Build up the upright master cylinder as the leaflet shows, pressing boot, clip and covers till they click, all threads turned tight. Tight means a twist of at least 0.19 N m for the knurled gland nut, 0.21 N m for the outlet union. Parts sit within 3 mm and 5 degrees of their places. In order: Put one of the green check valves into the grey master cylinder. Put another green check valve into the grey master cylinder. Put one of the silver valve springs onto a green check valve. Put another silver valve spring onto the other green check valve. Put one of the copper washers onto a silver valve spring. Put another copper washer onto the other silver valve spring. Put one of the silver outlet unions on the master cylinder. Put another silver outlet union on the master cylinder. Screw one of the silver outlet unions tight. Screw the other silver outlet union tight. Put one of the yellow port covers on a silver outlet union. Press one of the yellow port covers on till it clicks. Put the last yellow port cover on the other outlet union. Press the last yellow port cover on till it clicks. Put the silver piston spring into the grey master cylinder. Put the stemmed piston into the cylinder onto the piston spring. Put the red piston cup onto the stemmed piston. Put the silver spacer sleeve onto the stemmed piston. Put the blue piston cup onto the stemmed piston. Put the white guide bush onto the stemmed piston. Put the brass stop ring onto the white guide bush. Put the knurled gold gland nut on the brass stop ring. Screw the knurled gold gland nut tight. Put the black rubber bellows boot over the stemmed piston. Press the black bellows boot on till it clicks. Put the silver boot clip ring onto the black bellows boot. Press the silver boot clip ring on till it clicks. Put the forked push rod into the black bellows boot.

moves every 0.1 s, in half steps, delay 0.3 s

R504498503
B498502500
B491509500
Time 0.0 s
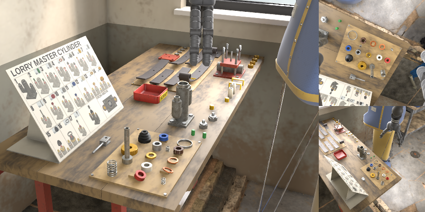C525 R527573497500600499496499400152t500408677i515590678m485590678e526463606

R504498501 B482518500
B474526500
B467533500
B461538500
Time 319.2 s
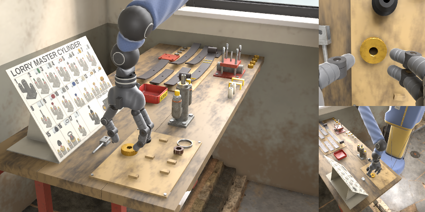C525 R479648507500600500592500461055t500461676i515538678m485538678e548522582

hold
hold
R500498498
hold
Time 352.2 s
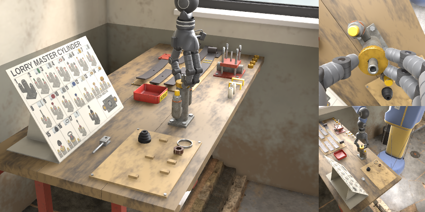C525 R523621566500600499543499410040t500468677i515530678m485531678e577504654

R502498498502550502500e505456483
R502498498502542500500e504464486
R500498498500540500500
R500498498500540500500t500520493i500486496m500485495
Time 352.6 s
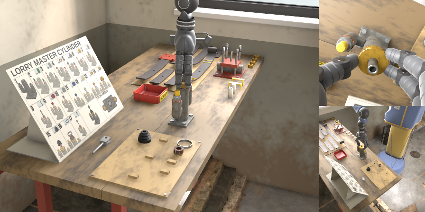C525 R523621566500600500487500401040t500468677i515530678m485530678e577503654

R502498498502542500500t500520494i500487496m500485496e498508502
R502498498502542500500t500522492i500485495m500483495
R502498498502542500500t500524492i500483495m500481495
R502498500502542500500
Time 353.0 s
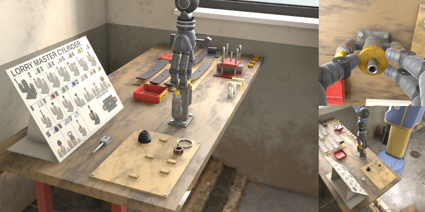C525 R524621566500600499457499410040t500468677i515530678m485531678e577500653

R502498498502542500500e498508502
R500498498502542500500
R500498500502538500500e500492498
R500498500500528500500
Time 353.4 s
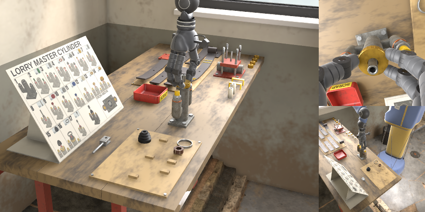C525 R524621566500600499432500427039t500468677i515530677m485531678e577502653

R500498500502520500500
R500498502502516500500
R502498498500496500500
hold
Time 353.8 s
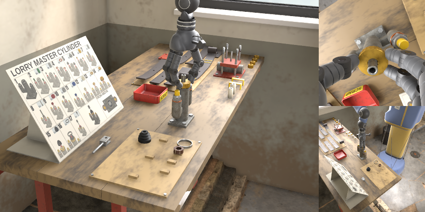C525 R524621565501600499417500444039t500469677i515530677m485531678e577500653

hold
hold
hold
Rt500514496i500489497m500488497
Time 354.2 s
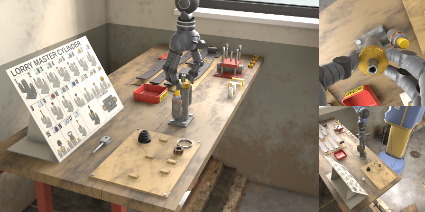C525 R524621566500600499417500444039t500469676i515530678m485531678e577501653

R502494498502500500500t500502500i500498500m500498500
R503488496t500499500i500501500m500501500
R503482496t500498500i500502500m500502500
R502468498t500497500i500503500m500503500e508482501
R502462498t500494500i500506500m500506500e511466496
R503472496m500505500e509472495
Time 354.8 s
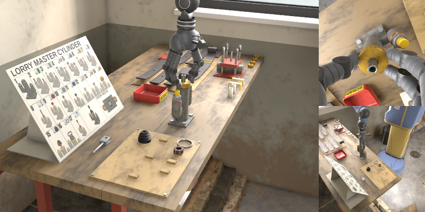C525 R524620565500600500417500444042t500467677i515532678m485532678e577500653

hold
R500498498500500500500
Rt500499500
Rt500499500i500501500m500501500
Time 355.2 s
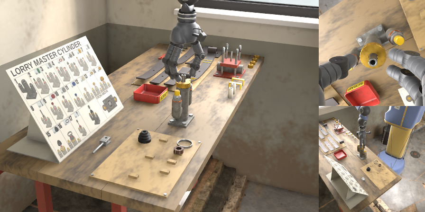C525 R524614565500600500417500444053t500462677i515537678m485537678e579494652

R502496498t500492502i500508502m500508502
Rt500475505i500523504m500523504
Rt500459502i500541502m500540502
Rt500461498i500541498m500541498
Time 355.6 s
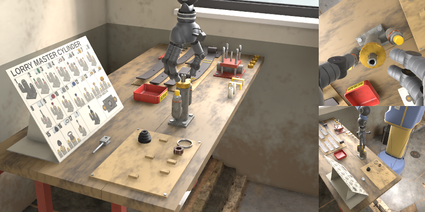C525 R524615565500600500417500444055t500460677i515538678m485538678e579494652

Rt500473495i500526496
Ri500514496m500514496
Rt500493498i500506498
Rt500497499
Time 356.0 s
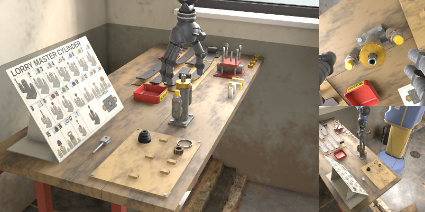C525 R524614565500600500417500444132t500422680i515577681m485576682e579494652

hold
R502494498500498500500t500505500i500495500m500496500
R502476498500490500500t500513500i500487500m500488500
R501458496500480500500t500512500i500488500m500488500
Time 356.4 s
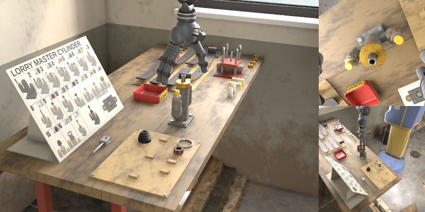C525 R524615565500600500417500444152t500408677i515590678m485590678e579494652

R496450489500468500500t500510500i500489500m500489500
R489456482500458500500t500507500i500489500m500489500e501470480
R478480472500452500500t500506500i500488500m500489500e487480466
R471508465500450500500t500506500i500489500m500489500e474498457
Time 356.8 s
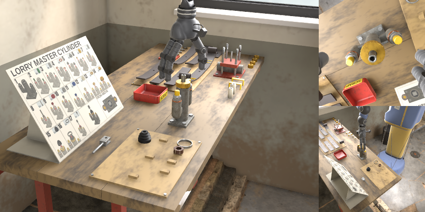C525 R524610565500600500422500438137t500419677i515578678m485579678e580492652

R470528463500452500500t500507500i500488500m500489500e469510456
R473534465500452500500t500507500i500488500m500489500
R475536468500452500500t500508500i500488500m500489500
R475536468500452500500t500509500i500488499m500488500
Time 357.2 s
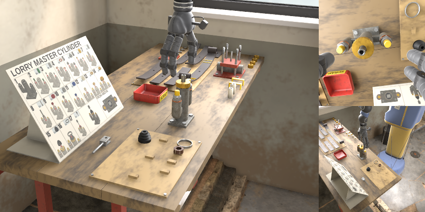C525 R519606560500600500447500415115t500428677i515565678m485566678e578487645

R475536466500450500500t500509499i500488493m500488496
R475536466500452502500t500509499i500488488m500488491e472514457
R473538465500460502500t500509500i500489484m500487484e473514455
R470538463500470502500t500510499i500496492m500495492
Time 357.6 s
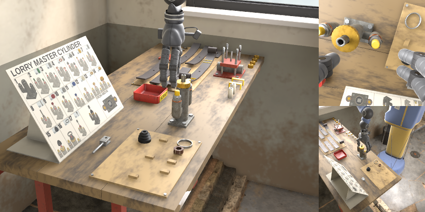C525 R512615553501600500485500401088t500439677i515548677m485550678e570491634

R470544461500484500500t500512492i500497494m500496493
R468546460t500512487m500498495
R466546460500500502500t500511485
R466546458t500509496i500497499m500497498
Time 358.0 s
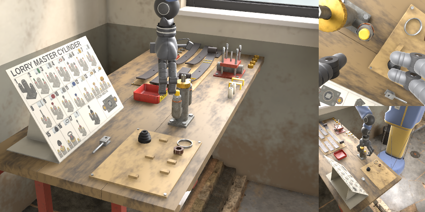C525 R506623546500600500510500401065t500449676i515536663m485536665e566493626

R468544458t500498502i500501500m500500499e473538451
R468544460t500500498i500501500m500501500e474540449
R472540463t500502497i500498499m500498499e477538454
R475536468t500500498i500501500m500501500
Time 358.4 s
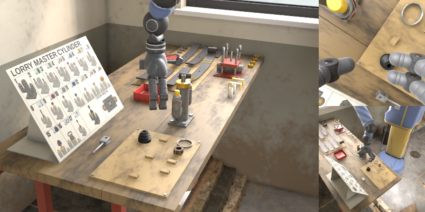C525 R499634538501600500513500401047t500464662i515534660m485534660e559501616

R478530472t500500498i500501500
R482526475t500499497
R485520479
R490516484t500500499
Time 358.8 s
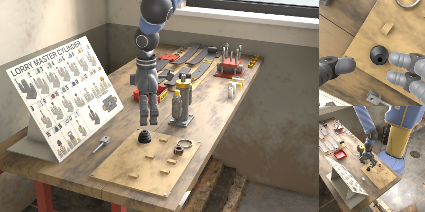C525 R492643530501600500513500401046t500465661i515533660m485533660e554508606

R496508489
R499500494
hold
hold
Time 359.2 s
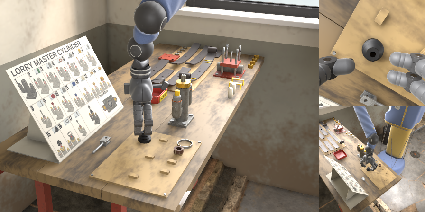C525 R488648526500600500513500401048t500464658i515535660m485535660e552513601

R514518502
R523538506
R521544505
R512532502e494524497
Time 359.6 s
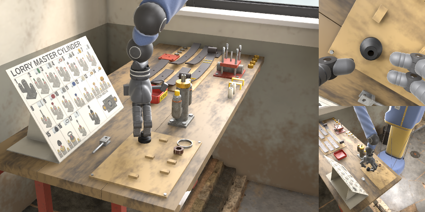C525 R488648526500600500513500401048t500464659i515535660m485535660e552513600

R504516499e497510493
Re497508493
hold
hold
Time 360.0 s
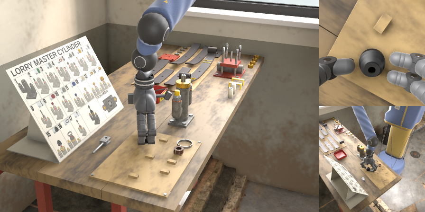C525 R491657527500600500513500401048t500464659i515535660m485535660e551518602

Rt500504500i500496500m500496500
R502498498t500505500i500495500m500495500
Ri500495500
Rt500506500i500495500m500495500
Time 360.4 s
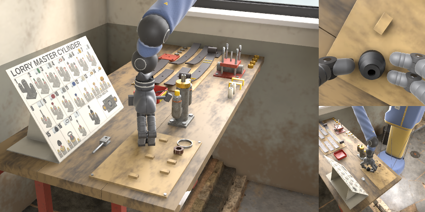C525 R491657527500600500513500401048t500464659i515535660m485535660e551518601

Ri500495500m500495500
Rt500504500i500495500
Rt500503500i500495500m500496500
Rt500499499i500499500m500499500
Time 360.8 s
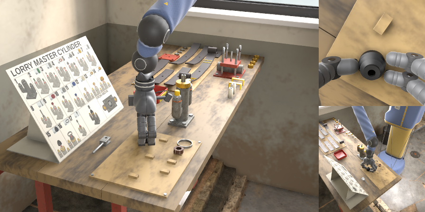C525 R491657527500600500513500401035t500471659i515528660m485528660e551518602

Ri500500499
Rt500501499i500499499m500499499
Rm500499500
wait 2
R502476498500494500500
R500450498500486500500i500498500
R500424498500474500500m500498499
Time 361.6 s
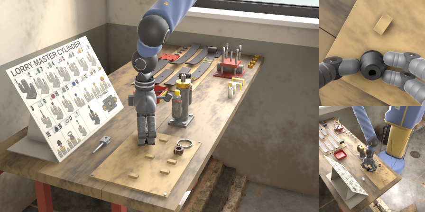C525 R491657527500600500513500401032t500472658i515526660m485526660e551518602

R504412499500464500500e517434497
R509402508500458500500m500499500e522424502
R519402519500456498500e528424517
R534416538500456498500e533430536
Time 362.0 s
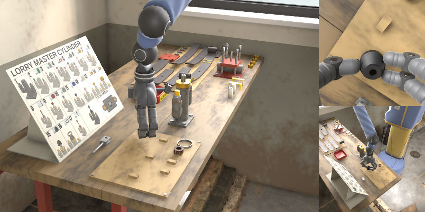C525 R491649527500600500523500403031t500472658i515525660m485525660e552511602

R550434555500456498500m500499500e533454562
R561448564500456498500e533476584
R564456569500456498500
R566462569502456498500t500502500
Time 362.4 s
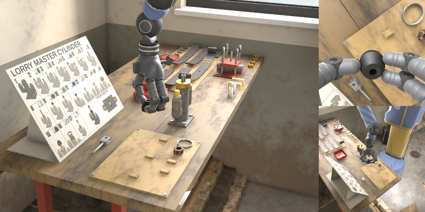C525 R495629531500600500553500415031t500472658i515525660m485525660e559494607

R562462565502456498500
R558466558500462498500e539492575
R550470553500468498500e533508574
R540476543500476498500m500498499
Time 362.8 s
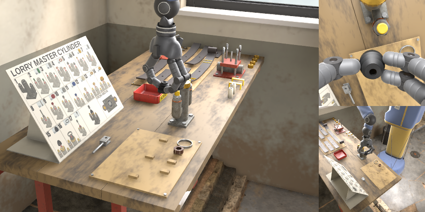C525 R508620546499600500578500437030t500472658i515525660m485525660e568486625

R529480531502486498500
R518490513502494498500
hold
R502496498500500498500
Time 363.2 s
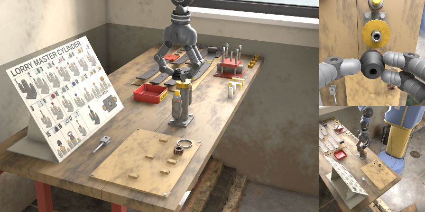C525 R519614558499600499591501458030t500473659i515525660m485525660e577483640

hold
hold
R502498498
R504498501502500498500
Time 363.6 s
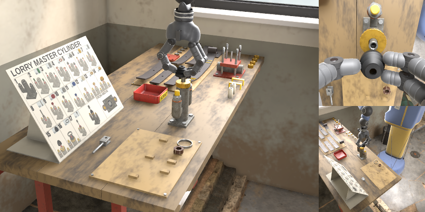C525 R521613560500600500592500460030t500473659i515525660m485525660e578482641

R505496505
R505496507502500498500
R507496509500500498500
R507498507501500496500
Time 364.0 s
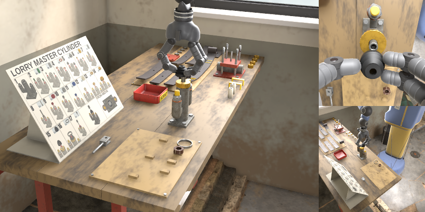C525 R521613560501600500592500460030t500473659i515525660m485525660e578482641

R505498507503500496500
R505496507
R507496507502500498500
R507496507
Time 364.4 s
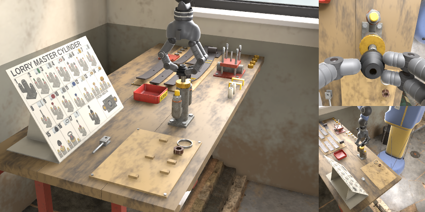C525 R522613562503600501592498460030t500473659i515525660m485525660e579482642

R507498507503500496500
R505500507
R504502503
R504502501
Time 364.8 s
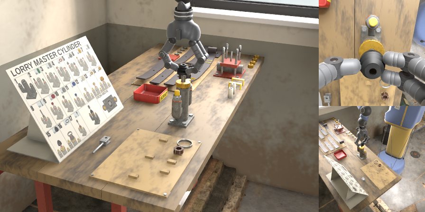C525 R523613564504600502592497460030t500473659i515525660m485525660e579482642

R504502499
R502502498
R502502498
R502502498
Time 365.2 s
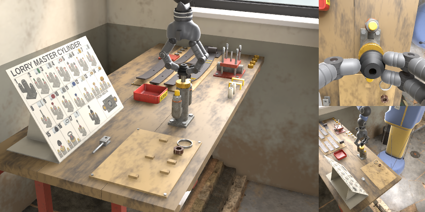C525 R523613566505600503592496460030t500472659i515525660m485525660e579482642

R502504498
R502506498
R502508498
R502510498
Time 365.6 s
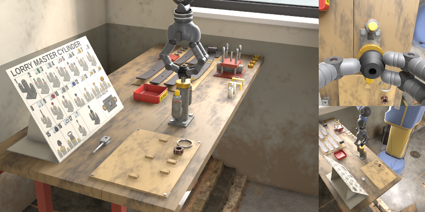C525 R523615566505600503592496460030t500472659i515525660m485525660e578483642

R502510498
R502510498
R502508498
R502508498e496506499
